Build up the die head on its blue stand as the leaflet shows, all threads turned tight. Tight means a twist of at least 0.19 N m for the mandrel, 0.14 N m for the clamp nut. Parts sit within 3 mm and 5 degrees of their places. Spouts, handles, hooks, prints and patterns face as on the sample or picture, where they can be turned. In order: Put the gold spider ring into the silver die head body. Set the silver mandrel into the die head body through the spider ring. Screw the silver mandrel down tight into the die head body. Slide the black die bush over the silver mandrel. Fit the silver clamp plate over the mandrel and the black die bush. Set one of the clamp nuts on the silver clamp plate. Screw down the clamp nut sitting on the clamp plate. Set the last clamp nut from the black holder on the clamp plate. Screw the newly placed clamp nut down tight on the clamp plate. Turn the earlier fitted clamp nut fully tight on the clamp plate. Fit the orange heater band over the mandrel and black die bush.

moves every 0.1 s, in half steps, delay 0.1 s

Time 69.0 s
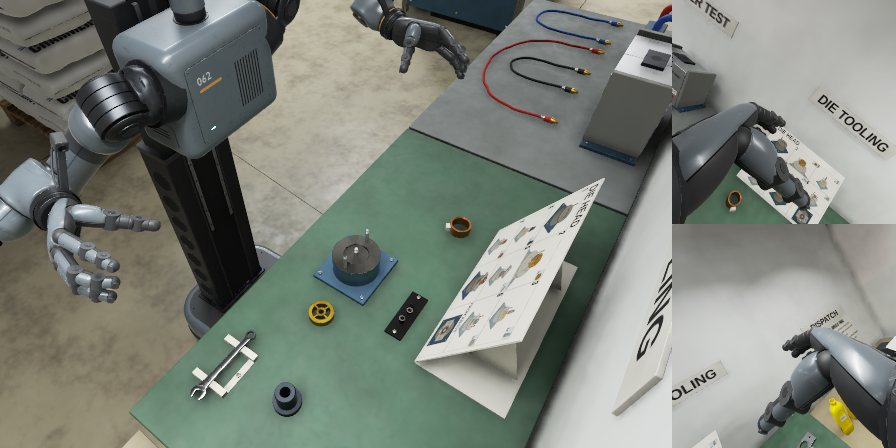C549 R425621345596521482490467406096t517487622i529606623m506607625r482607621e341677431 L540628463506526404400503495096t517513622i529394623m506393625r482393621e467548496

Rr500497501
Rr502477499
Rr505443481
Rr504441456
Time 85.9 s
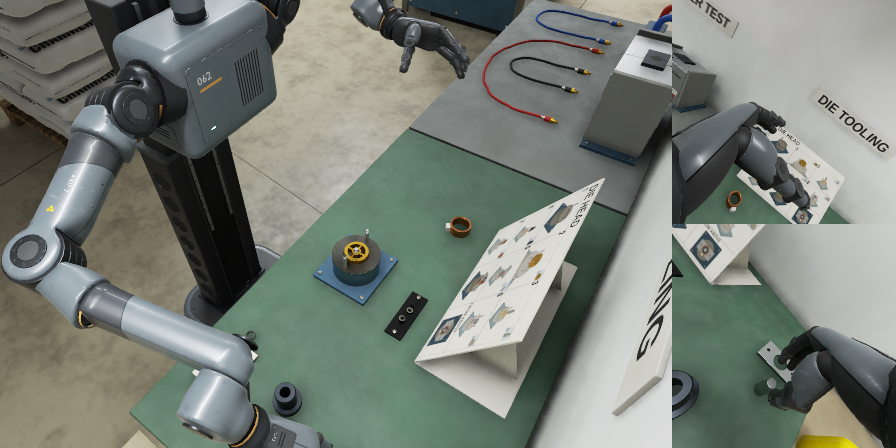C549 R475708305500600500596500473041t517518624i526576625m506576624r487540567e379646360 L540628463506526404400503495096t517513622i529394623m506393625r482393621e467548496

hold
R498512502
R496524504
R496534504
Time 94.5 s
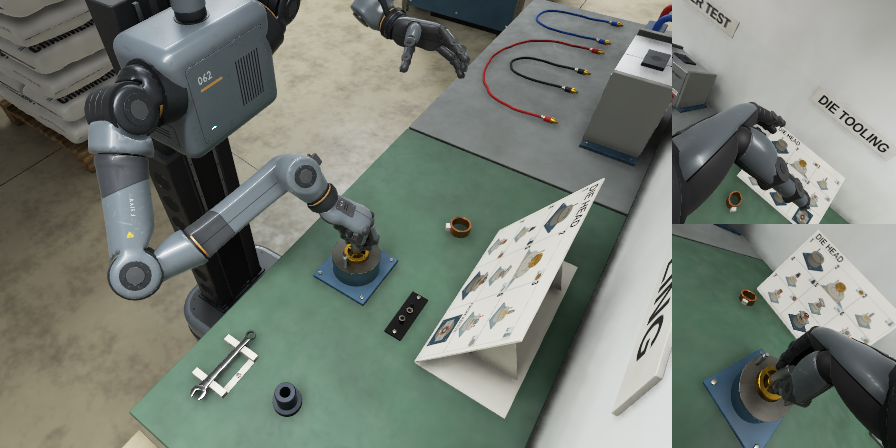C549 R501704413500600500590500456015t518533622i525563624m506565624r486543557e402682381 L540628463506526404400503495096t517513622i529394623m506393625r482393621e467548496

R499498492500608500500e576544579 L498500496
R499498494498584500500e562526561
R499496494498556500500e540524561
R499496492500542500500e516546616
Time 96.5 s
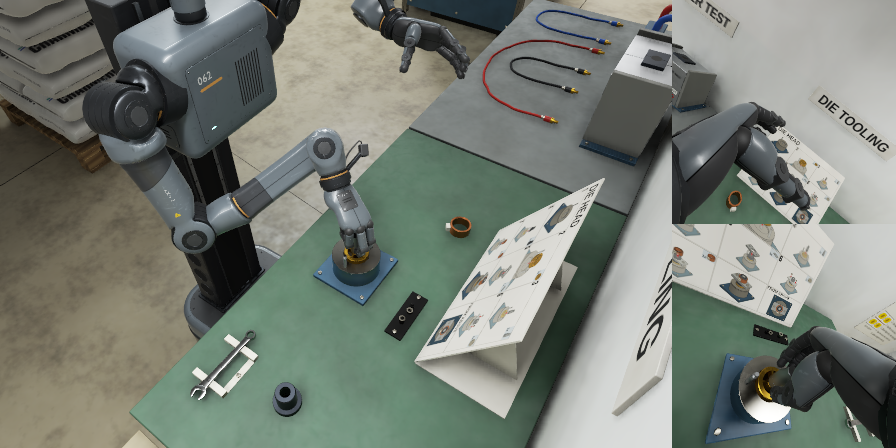C549 R502704413499600499560500420029t516523623i526570625m506569625r487541566e409697415 L540628463506526404400503495096t517513622i529394623m506393625r482393621e468548496

R496498500500392500500e435486413
R496498498500388500500
R498498498500388500500
R498498498500390500500
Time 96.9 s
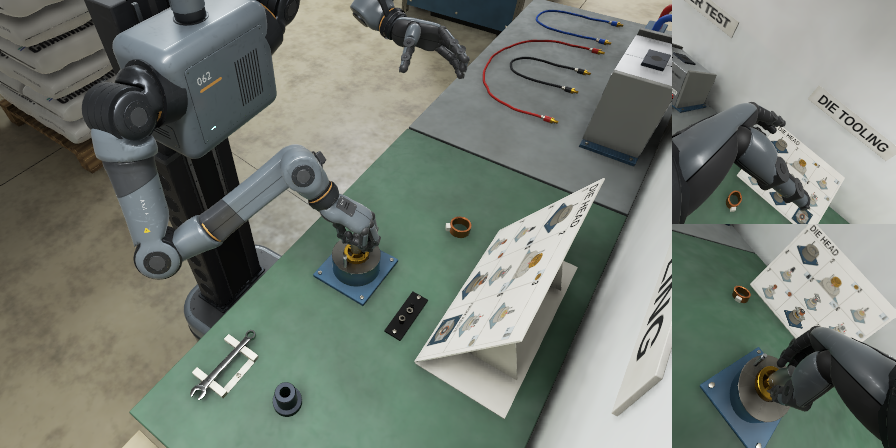C549 R501704413499600499598500478028t516524623i526570625m506569625r487541566e399694401 L540628463506526404400503495096t517513622i529394623m506393625r482393621e467548496

R498498498500390500500
R500498496500390500500e515440413
R501498494500390500500
R501498494502392502500
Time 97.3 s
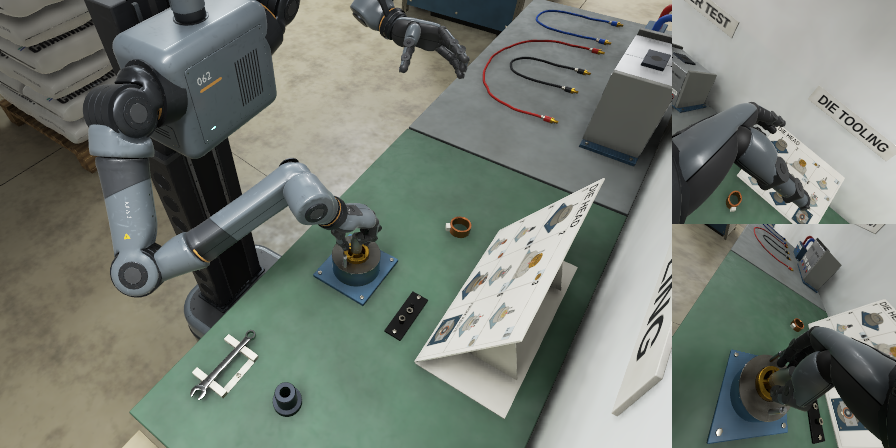C549 R501704412500600498583501556028t516524623i526570625m506569625r487541566e398684383 L540628463506526404400503495096t517513622i529394623m506393625r482393621e467548496

R500498496502390502500e574456466
R502498496502390502500
R502496498502402500500t500504500i500495500m500495500
R502496498500424500500 L500500500
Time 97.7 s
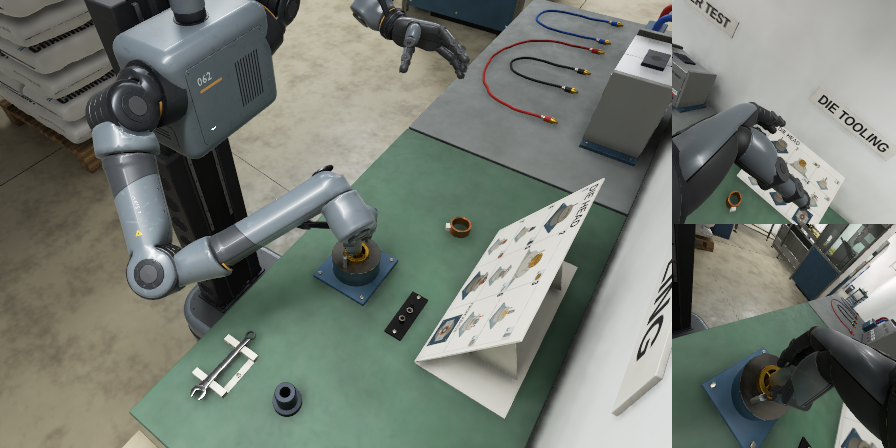C549 R501704412501600500518500598028t516524623i526569625m506569625r487541566e412674375 L540628463506526404400503495096t517513622i529394623m506393625r482393621e467548496

Ri500495500m500499500
R500500500500512502500t500503500i500499500
R498500500500556500500
R496500500500588498500t500503501
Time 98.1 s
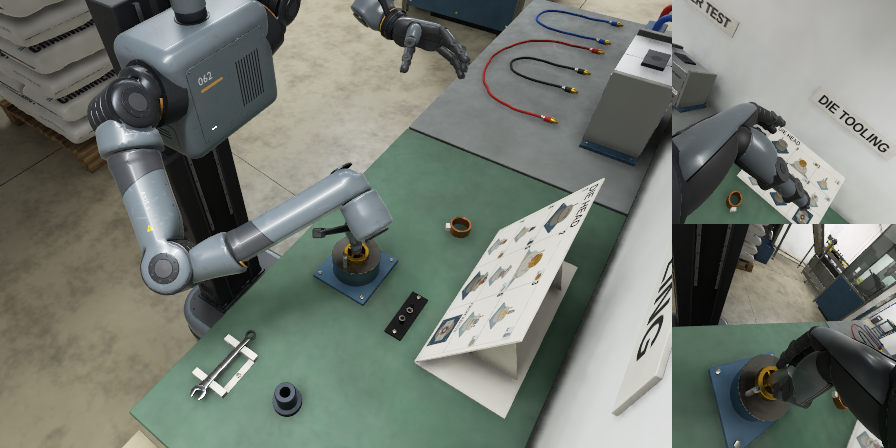C549 R501703412500600499512501599021t516529623i525566625m506567625r487541566e416671374 L540628463506526404400503495096t517513622i529394623m506393625r482393621e467548496

R498500500502604498500t500499501i500499500m500499500e414538515
R500500502502608498500t501512496i499492498m500492497r500500499
R502500504502610498500t503526489i499484495m500485494r500500497
R502500504502610498500t505535483i498479492m500480491e452550551
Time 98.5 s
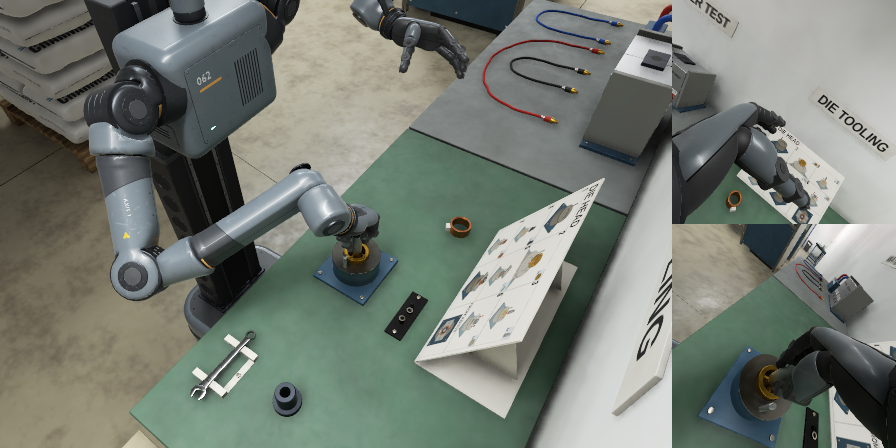C549 R500704412500600499572500569017t517532623i525565625m506566625r487541565e403677377 L540628463506526404400503495096t517513622i529394623m506393625r482393621e467548496

R504498504500610498500m500482492r500500497
R504498502500610500500i498480493m500482492r500500497
R504498502500610498500t505534483
R506498503500610498500r500500497
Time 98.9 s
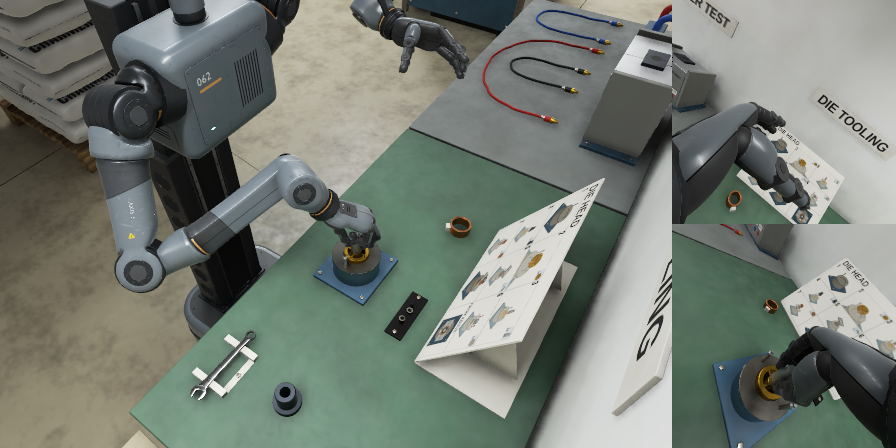C549 R501704413500600500599500485015t516533623i525564625m506565624r487541561e397690393 L540628463506526404400503495096t517513622i529394623m506393625r482393621e467549496

R506498501500610500500t505533484
R504500500500610500500t506532485i499482493m500483492r500501497
R504498500500598500500t503517494i499491497m500491497r500500499
R504498500500576502500t500501500i500500501m500500501r500500502
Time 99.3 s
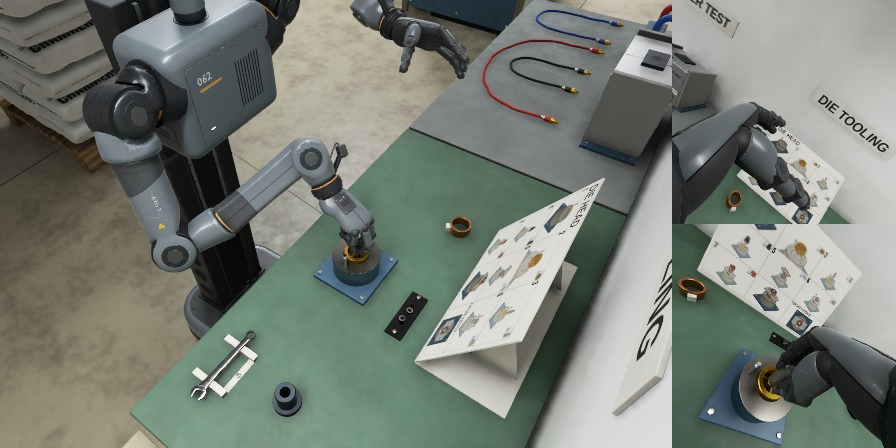C549 R501704413500600500559500419016t516532623i525564625m506565624r487541558e409696411 L540628463506526404400503495096t517513622i529394623m506393625r482393621e467548496

Rt500499500i500501500m500501500
R500500502498488502500t500499500i500502500m500501500
R498500500498444502500t501499499i500502499m500502499e463494452
R496500498500412502500t501499499i500503499m500502499
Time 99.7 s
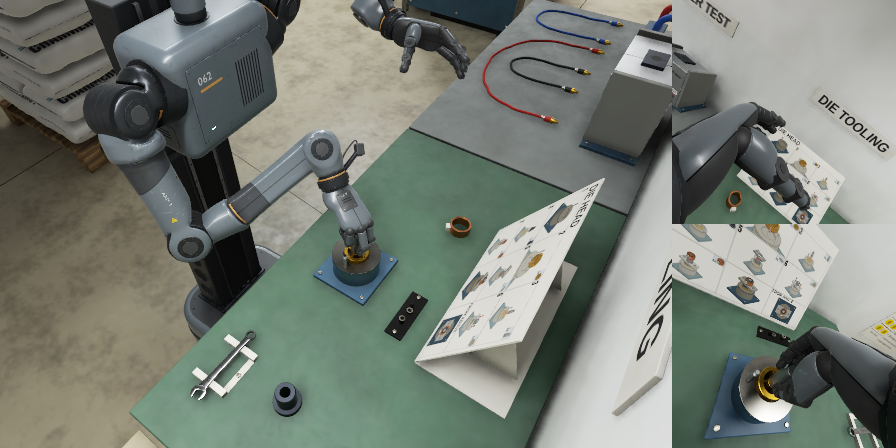C549 R502704414500600499555500417020t515530623i525566625m506567625r487541560e412696413 L540628463506526404400503495096t517513622i529394623m506393625r482393621e467548496

R496500498500396502500t501494500i500504500m500505499r500499502
R498500498500390500500t501494501m500503500r500499504
R498500498500388500500t500496501m500500501r500499505
R498500498500390500500
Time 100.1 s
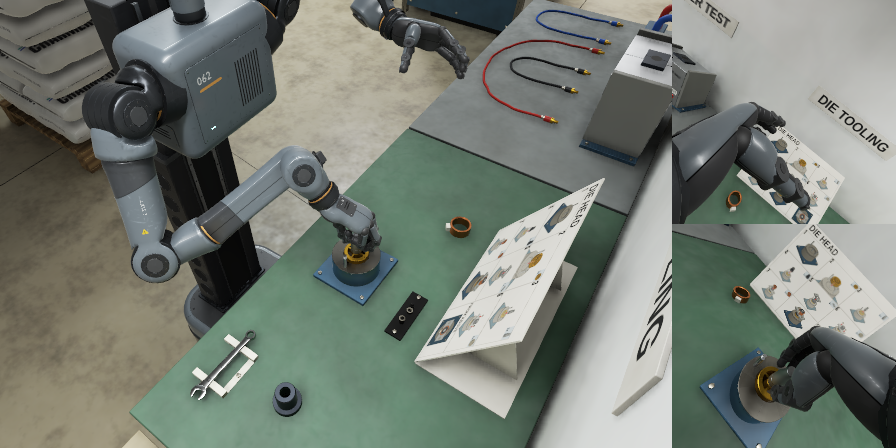C549 R501704413500600499599500487030t517524623i526570625m506571625r487540564e397691394 L540628463506526404400503495096t517513622i529394623m506393625r482393621e467548496

R498500498500388500500m500499500r500500502
R498498496500388500500t500501500
R499498494500390502500
R501498494500390502500e557450452
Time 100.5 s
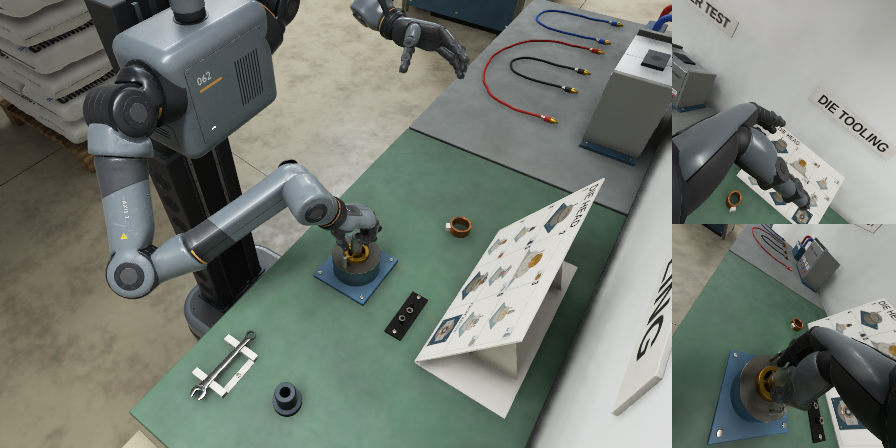C549 R500704412500600499577501563029t516524623i526570625m506570625r487540566e400679378 L540628463506526404400503495096t517513622i529394623m506393625r482393621e467548496

R502498496500388502500
R502498496502388502500
R500498496502400502500t500505500i499494500m500495500
R500496498502424500500
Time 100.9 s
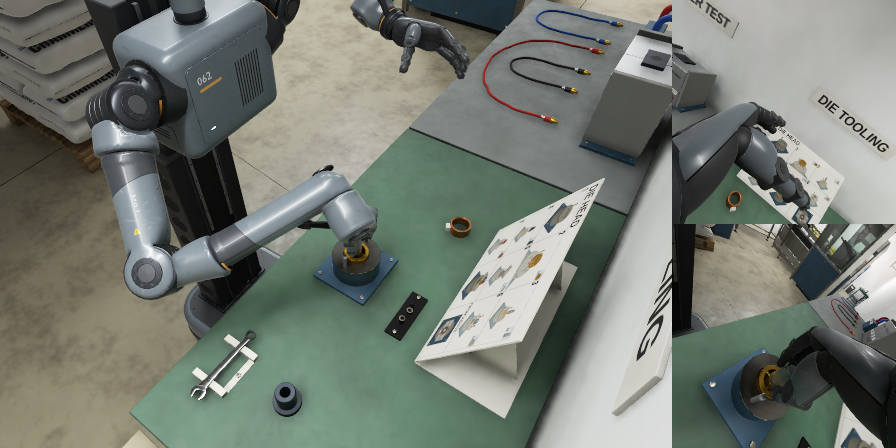C549 R501704412501600500510500600027t516525623i525569625m506569625r487540566e416670373 L540628463506526404400503495096t517513622i529394623m506393625r482393621e467548496

Ri499494500m500495500
R500498500500512500500t500504500i500499499m500501499
R498500500500556500500t500504500
R498500500500588500500t501505499i500494499m500495499e425534504
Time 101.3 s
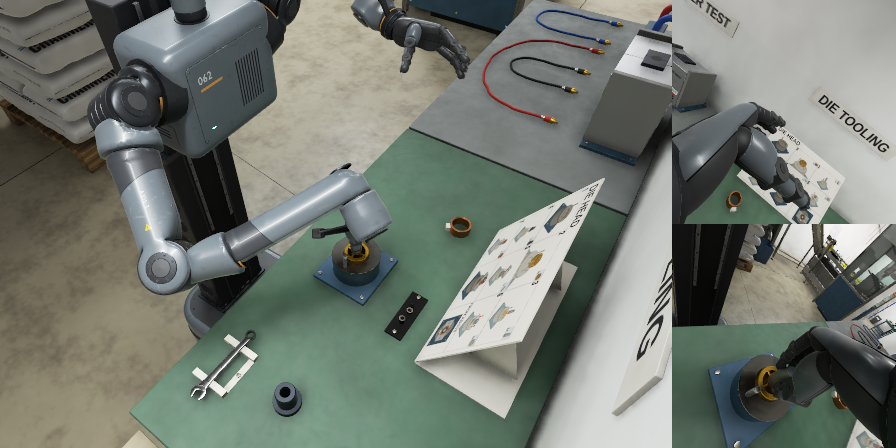C549 R501703412501600500512500599020t516530624i525566625m506568624r487540566e415670373 L540628463506526404400503495096t517513622i529394623m506393625r482393621e467548496

R498500502500604500500t503519493i499486496m500487496r500501498
R500500502502610498500t504531486i498479493m500481493r500500497
R502500502502608498500t505535483i498478492m500480491r500500497e432542535
R502498502500610498500i498478492r500500497
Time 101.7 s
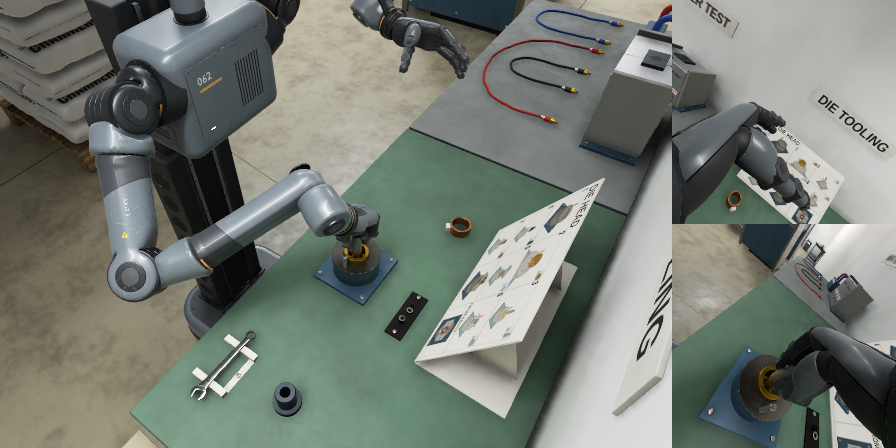C549 R500704412500600500579500562015t516532623i525563625m506565624r487540563e399678377 L540628463506526404400503495096t517513622i529394623m506393625r482393621e467548496

R504498502500610498500r500500497
R504498502500608498500t505533484i498480492r500500497
R504498500500610498500t505531486i498481493m500483493r500500497
R504500500500612500500t504528488i499483494m500484493
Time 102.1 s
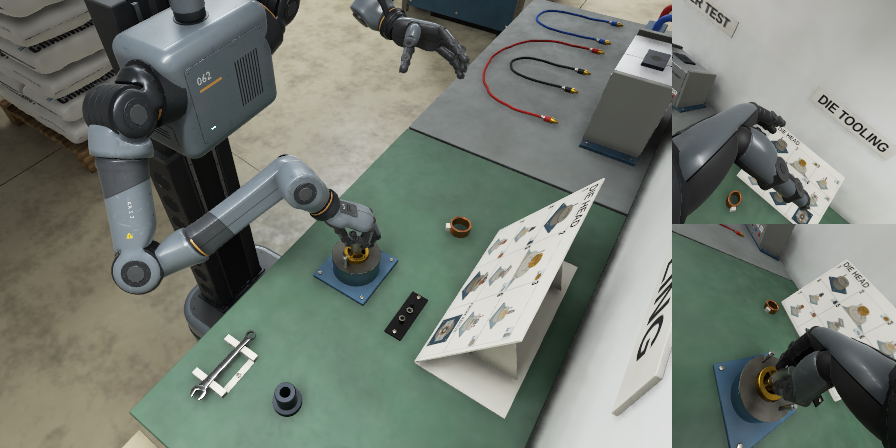C549 R501704413500600500599500485015t516532623i525563625m506564624r487540560e397689391 L540628463506526404400503495096t517513622i529394623m506393625r482393621e467548496

R504500500500610500500t504526489i499484494m500486494r500501498
R502500500500610500500t503524491i499485495m500487495r500501498
R502500500500598500500t502513497i499493498m500493498r500500499
R502500502500576502500t500501500i500499500m500499500r500499501
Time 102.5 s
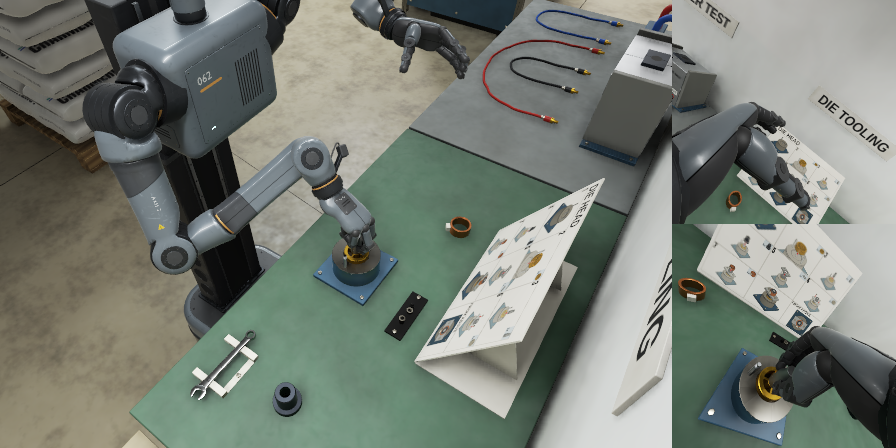C549 R501704413500600500560500420016t516531623i525563625m506565625r487541557e409695408 L540628463506526404400503495096t517513622i529394623m506393625r482393621e467548496

R500500502t500499500i500501500m500501500
R498500502498488502500i500501500m500501500
R498502500498442502500t501498499i500502499m500501499
R498500498500412502500t500498499i500502499m500502499e441488427
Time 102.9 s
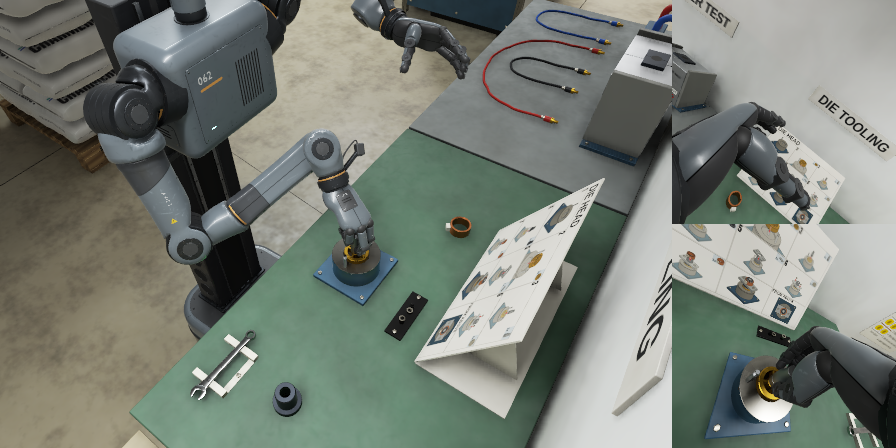C549 R502704414499600499561500421020t516529623i525565625m506567625r487540559e409695409 L540628463506526404400503495096t517513622i529394623m506393625r482393621e467548496

R496500498500394500500t500493500i500505500m500505499r500500503
R496498498500390500500t500495501m500504500r500500505
R496498498498388500500i500502500m500501500r500500506
R498498498498388500500m500498500
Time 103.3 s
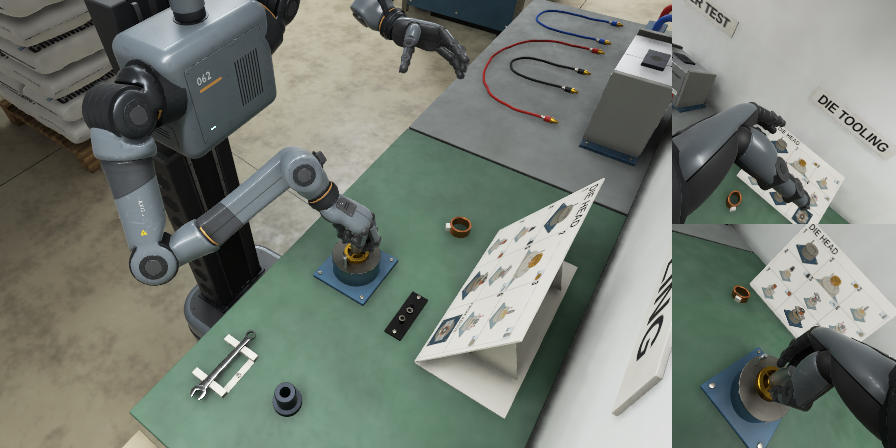C549 R501704413499600499599500488030t516524624i526570625m506571624r487540563e397689391 L540628463506526404400503495096t517513622i529394623m506393625r482393621e468548496

R500500496500390500500r500500503
R500500496502390502500
R501498494500390502500e537444440
R501498494500390500500
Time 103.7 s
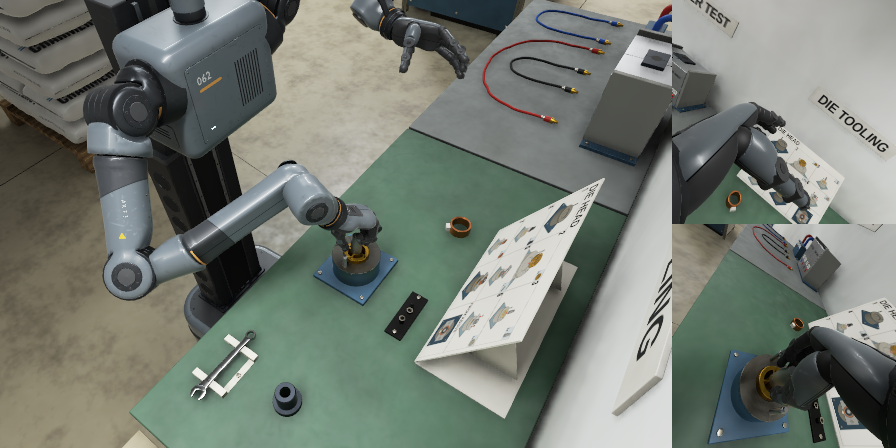C549 R500704412500600498577501564029t516523624i526570625m506569624r487540566e400677376 L540628463506526404400503495096t517513622i529394623m506393625r482393621e467548496

R500498496502390500500
R500498496502388502500e586460483
R502496496502412502500
R502496498502458500500
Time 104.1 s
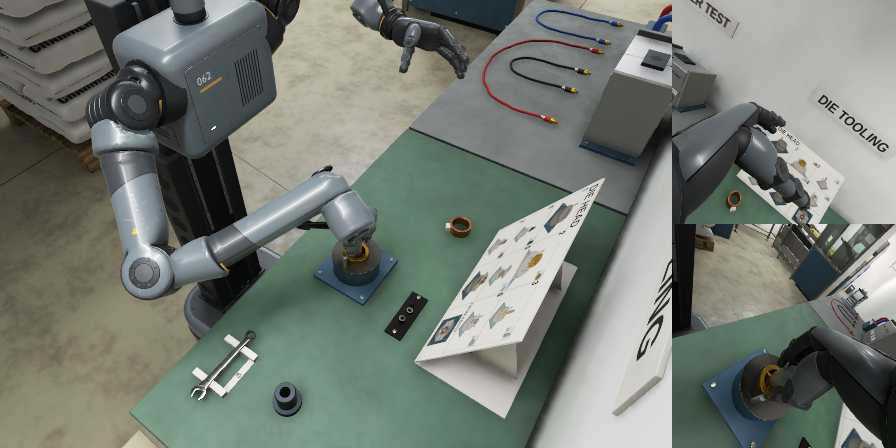C549 R501704412501600500513500599029t516523624i526570625m506569624r487540566e415669372 L540628463506526404400503495096t517513622i529394623m506393625r482393621e467548496

R500496500500488500500
R498498500
hold
R500500500500488500500t501506500i500495500m500496500
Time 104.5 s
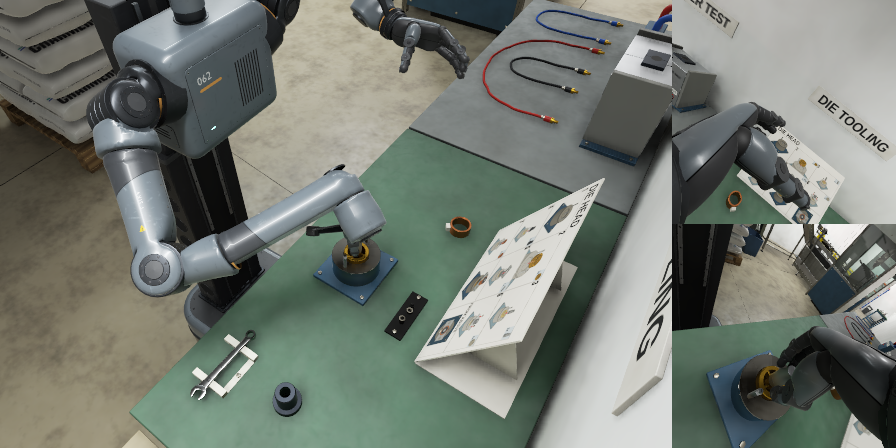C549 R500703412501600500508500600029t516523624i526570625m506569624r487540566e416668372 L540628463506526404400503495096t517513622i529394623m506393625r482393621e467548496

R502500500500466500500
R502500500500476502500t500505500i500495500m500501500
R500500500500514502500t500505500i500499500m500502500
R498500500500556500500t500500499i500499500m500499500
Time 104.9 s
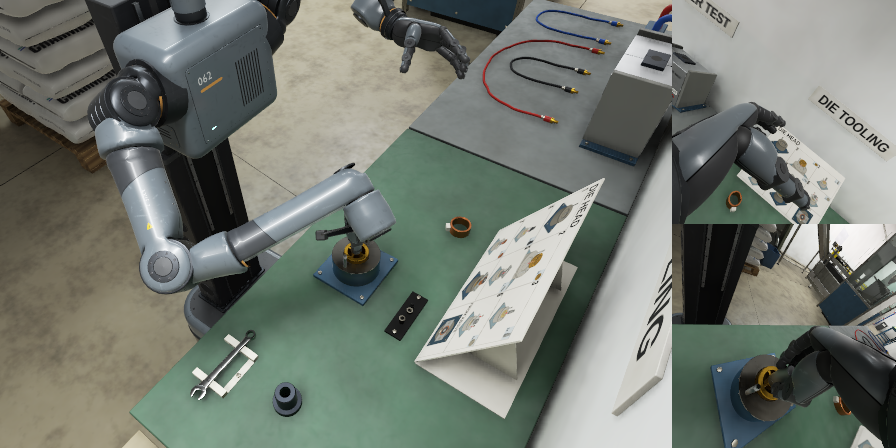C549 R501703412500600500499500600021t517529624i525566625m506569624r487540566e419667372 L541629463506526404400503495096t517513622i529394623m506393625r482393621e467548496

R498500502500588498500t501511497i499493498m500493498r500500499
R498500502500604498500t502521493i499487496m500488496r500500497
R500500502500608498500t504531487i499483494m500484494e419538520
R502500504502608498500t505533485i498481493m500483493r500500497
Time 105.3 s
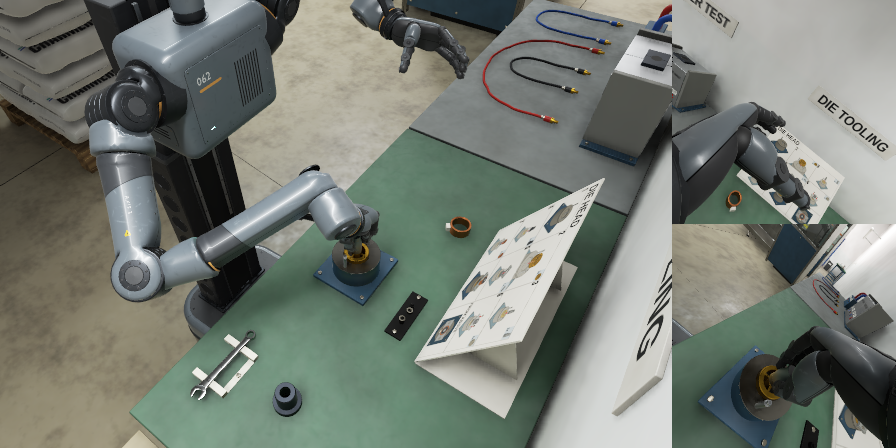C549 R500704412500600499565501576016t516533623i525565625m506566624r487540564e403674373 L540628463506526404400503495096t517513622i529394623m506393625r482393621e467548496

R502498504502608498500t505534483i498480492m500482492r500500497
R504498502500610498500m500483492r500500497e474556560
R504498502500610498500r500500497
R506498503500612498500r500500497
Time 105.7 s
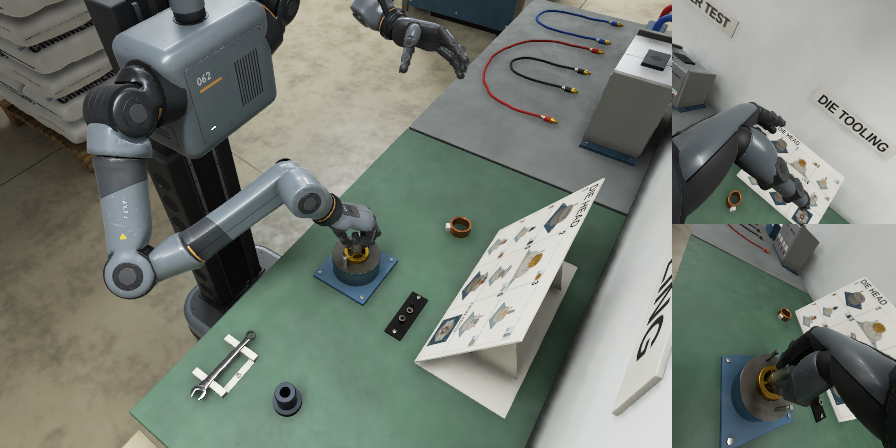C549 R500704413500600500600500506015t516533623i525564624m506565624r487540560e396685385 L540628463506526404400503495096t517513622i529394623m506393625r482393621e467548496

R506498501500610498500
R506498501500610500500t506533484i499482493r500501498
R504500500500610500500
R504498500500598500500t503517494i499491497m500491497
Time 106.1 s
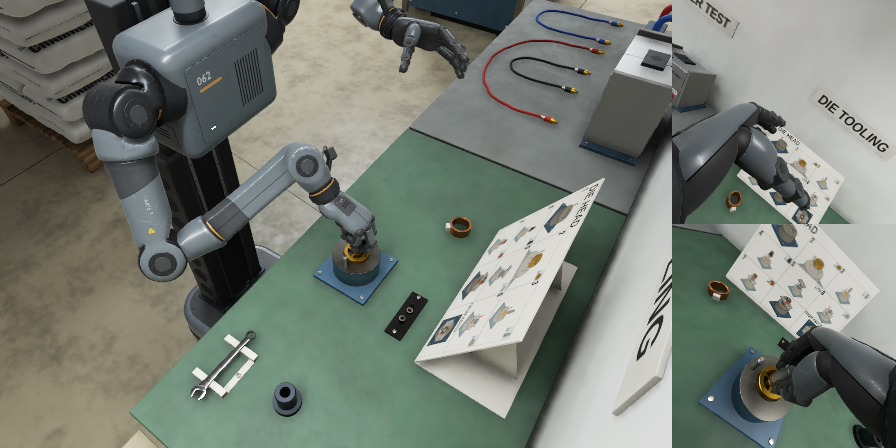C549 R501704414500600500572500431015t516533623i525564624m506565624r487541557e406694403 L540628463506526404400503495096t517513622i529394623m506393625r482393621e467548496

R504498500500576500500t499500500i500499500m500499500r500499501e559506555
Rt500499500i500501500m500501500
R500500500498488502500t500499500i500502500m500501500
R498502500498444502500t501499500i500502500m500502500
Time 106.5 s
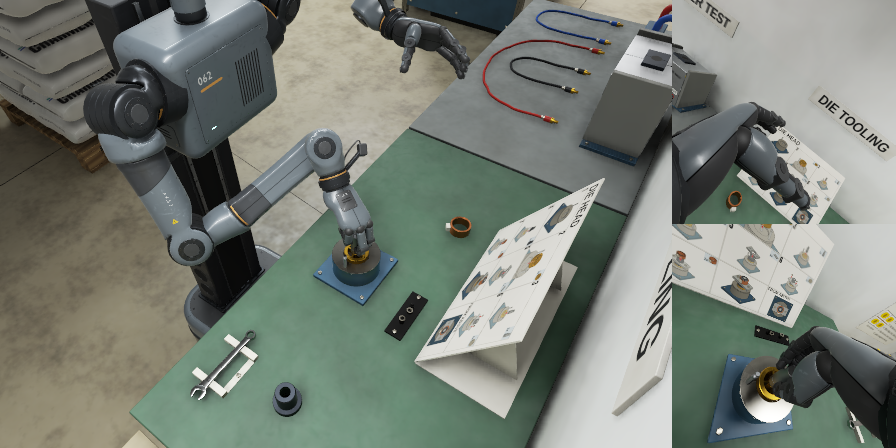C549 R502704414500600500547500412019t515530623i525565625m506567625r487540558e413695410 L540628463506526404400503495096t517513622i529394623m506393625r482393621e467548496

R496500498498410502500t500499500i500503500m500502500
R496500498498394502500t500494500i500503500m500504500r500500503
R496498498500390502500t501493500m500503500r500500505e441464415
R496500498500388502500t501496500m500501500r500500506
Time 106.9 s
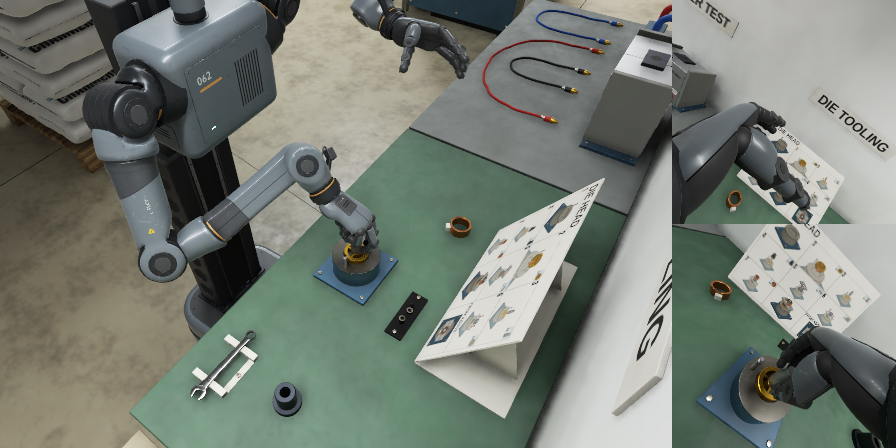C549 R501704413500600499591500458027t516526623i525568624m506570625r487540560e402692398 L540628463506526404400503495096t517513622i529394623m506393625r482393621e467548496

R498500498500388500500i500501500m500498500r500500505
R498498498500388500500m500498500
R498498496500390500500m500499500
R501498494500390500500e536444444
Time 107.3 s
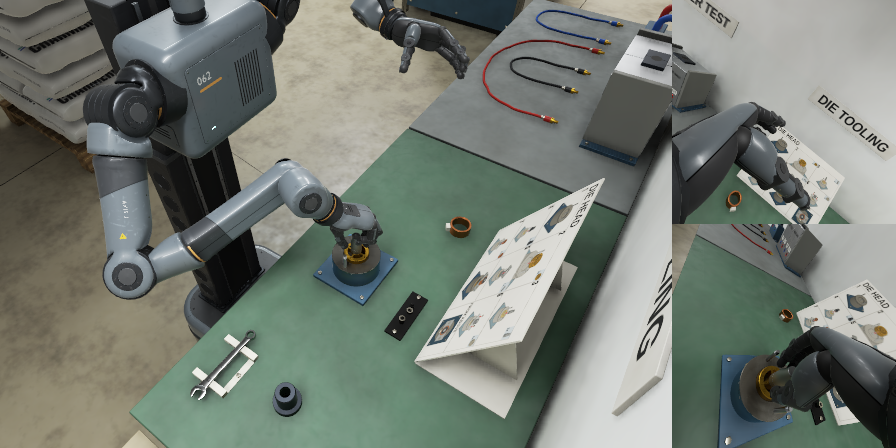C549 R500704413500600498593501538029t517523623i526569625m506569625r487540566e396681380 L540628463506526404400503495096t517513622i529394623m506393625r482393621e467548496

R501500494502390502500r500500501
R500498496502390502500
R502496496500390502500e586464489
R502496498500402502500t500505500i500496500m500495500
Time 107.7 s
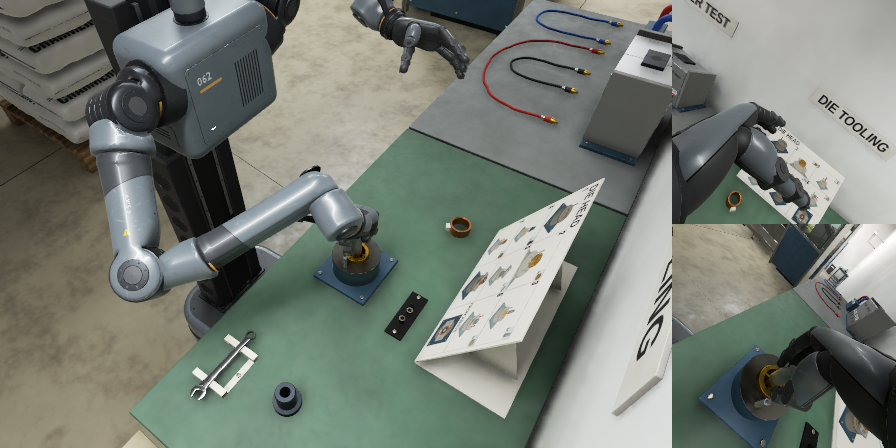C549 R501704411501600499528501596029t517523623i526569625m506569625r487540567e411669370 L540628463506526404400503495096t517513622i529394623m506393625r482393621e467548496

R502498500502422502500t500509500
Rt500504500i500495500m500495500
R498498500500512500500t500503500i500495500m500501499
R496500500500556500500t501505499i500497500m500496499
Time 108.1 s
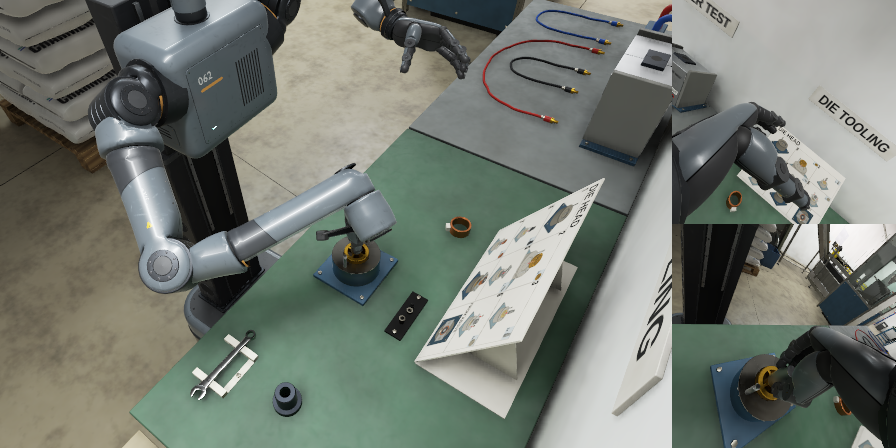C549 R501704412500600500495500600020t517529623i525566625m506565625r487540567e420666371 L541629463506526404400503495096t517513622i529394623m506393625r482393621e467548496

R496500500500588498500t502519494i499491497m500490496r500500498 L496498498
R498500500500604498500t503528489i499487495m500484494r500500497
R500500502502608498500t504529487i499485494m500483492r500500497
R502498502502610498500t504531485i499483493m500481491r500500497e433540529
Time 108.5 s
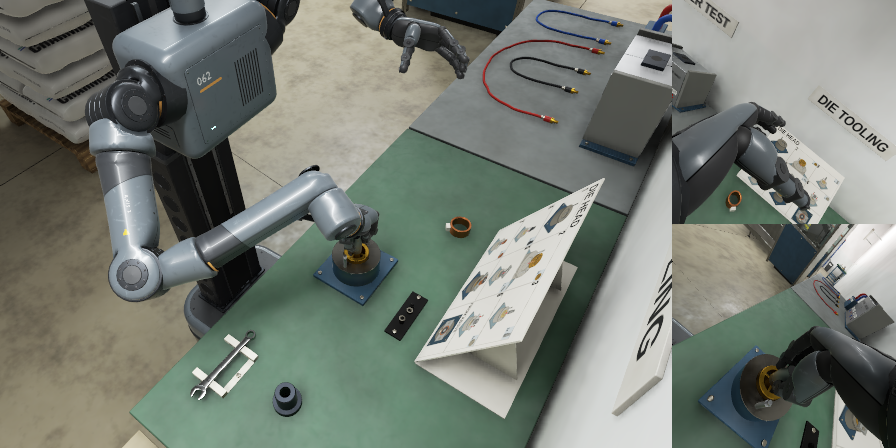C549 R500704412500600500565500576015t517533622i525564624m506565624r487540564e402672372 L540628463506526404400503495096t517513622i529394623m506393625r482393621e467548496

R504498504500608498500t504533484i499483493m500480491r500500497
R504498502500610498500r500500497 L502500500
R504498502500610498500r500500497
R504498500500610498500
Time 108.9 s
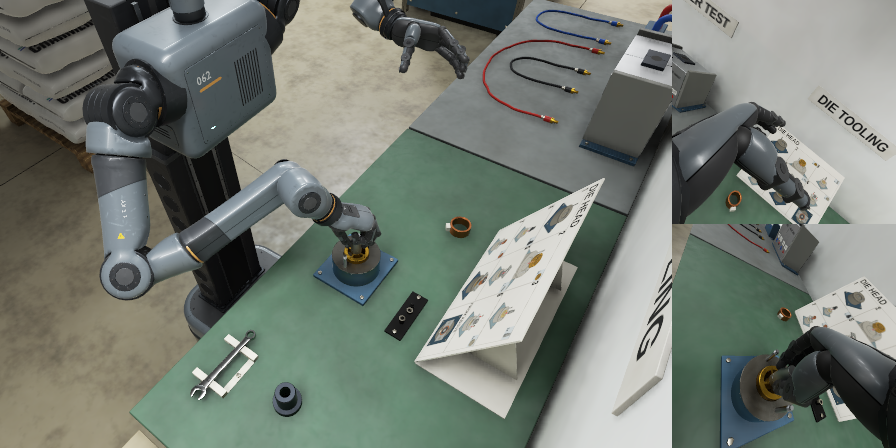C549 R500704413500600500599500516015t517533622i525564624m506565624r487540561e396680379 L540628463506526404400503495096t517513622i529394623m506393625r482393621e467548495

R504498500500610498500r500501497
R504498500500610498500 L500500500
R504498498500610500500
R504498498500600500500t502517494i499491497m500490496
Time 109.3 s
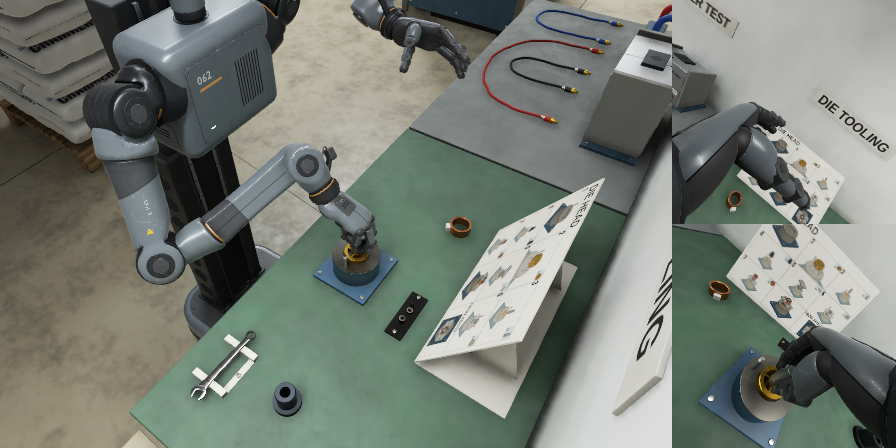C549 R501704414500600500573500431015t516533622i525563624m506565624r487541558e406693400 L540628463506526404400503495096t517513622i529394623m506393625r482393621e467548495

R502498500500576500500t500501500i500501500m500499500r500499501
Rt500499500m500501500
R498498500500488500500t500499500i500501500m500501500e496498483
R498500498498444500500t500499500i500501500m500501500
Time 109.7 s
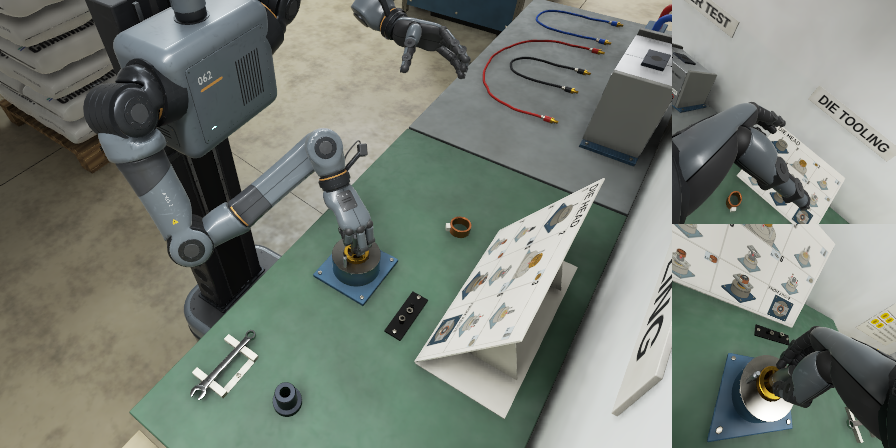C549 R501704414500600500550500414020t516530623i525566624m506568625r487540558e412694407 L540628463506526404400503495096t517513622i529394623m506393625r482393621e467548496

R498500498498412502500t500498500i500502500m500502500
R496500498500396502500t500497499i500504500m500503499
R496500498500388500500t500497499i500502500m500502499e437460415
R498498498500388500500i500499500r500500501
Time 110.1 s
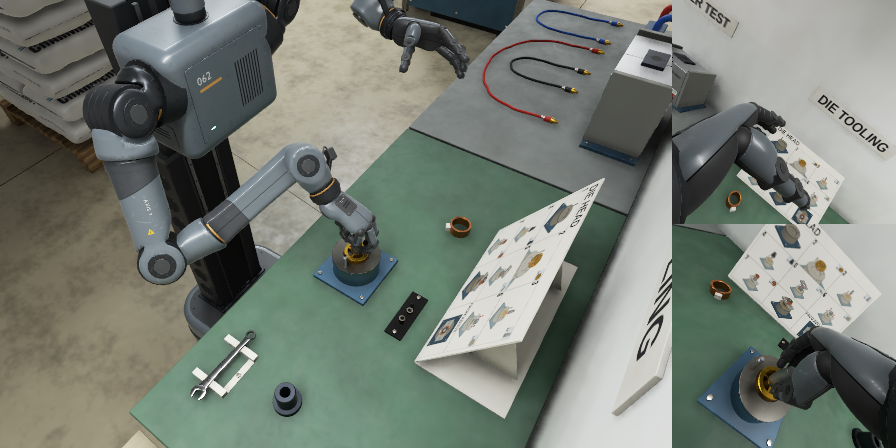C549 R501704413499600499591501458025t516528622i525568624m506570624r487540558e403691396 L540628463506526404400503495096t517513622i529394623m506393625r482393621e467548496

R498498498500388500500t500497501i500499500m500499500r500500504
R498498498500390500500i500501500r500500505
R498498496500390500500t501498501r500500505
R500498496500390500500r500500504e534440445
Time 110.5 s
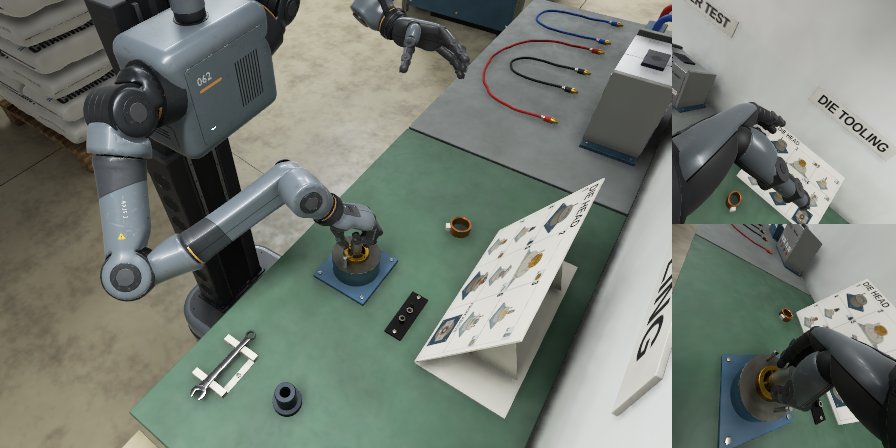C549 R501704413500600498593501537028t516524623i525568624m506569624r487540563e396680378 L540628463506526404400503495096t517513622i529394623m506393625r482393621e467548496

R500498496502390500500
R500500496502390502500e573460478
R501498494500388502500r500500501
R502496498502400500500t500504500i500496500m500496500
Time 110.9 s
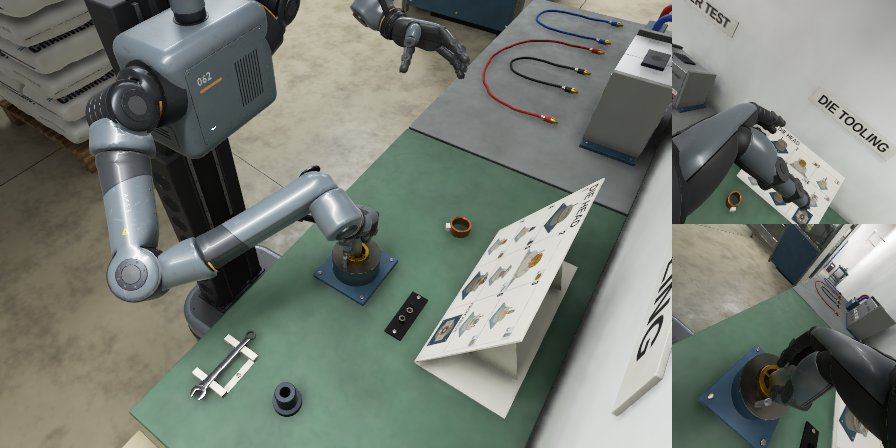C549 R500704411500600499527501596029t517524623i526569624m506569624r487540566e412667369 L540628463506526404400503495096t517513622i529394623m506393625r482393621e467549496

R502496500502422500500i499492500m500501500
R500498500t500504500i500497500m500501500
R498500500500514502500t500503500i500502500
R496500498500558500500t500503500
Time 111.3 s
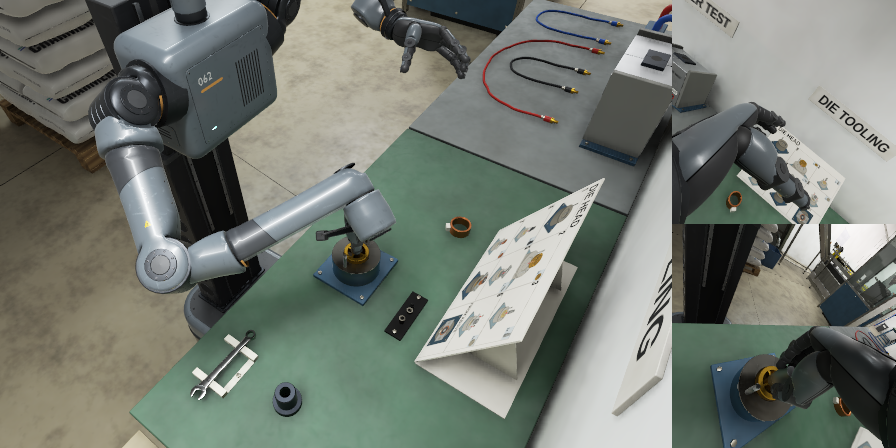C549 R501703412501600500494500600023t517528623i525566625m506569624r487540567e420664370 L541628463506526404400503495096t517513622i529394623m506393625r482393621e467548496

R498500500500588498500t500503500
R498500504502604498500t500503500
R499500506502610498500t500505498i500496499m500497499e418534513
R501498506502608498500t502519493i499488497m500489496r500501498
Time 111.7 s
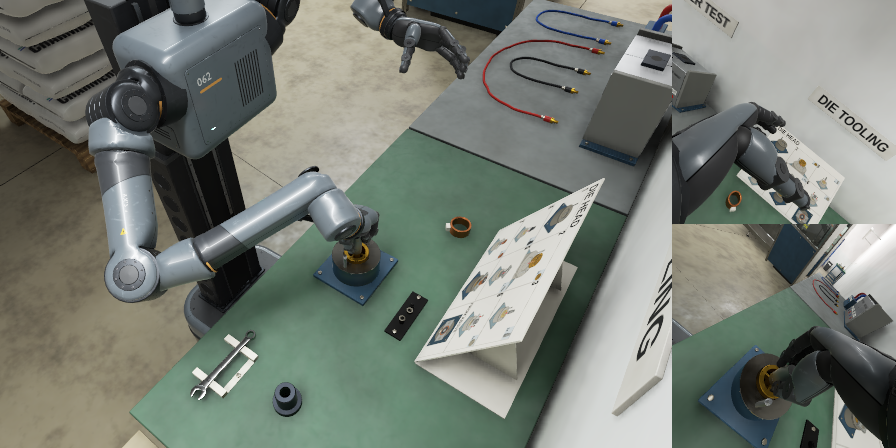C549 R500704412500600499557500582021t517531623i525568625m506569624r487540567e406668369 L540628463506526404400503495096t517513622i529394623m506393625r482393621e467549496

R503498506502608498500t504532486i499482495m500483494r500500497
R503498506500610498500t505534484i499482494m500484494r500500497e474562558
R504498504500610498500t505535483m500485494r500500497
R506498503500610498500i499482494m500484493r500500497
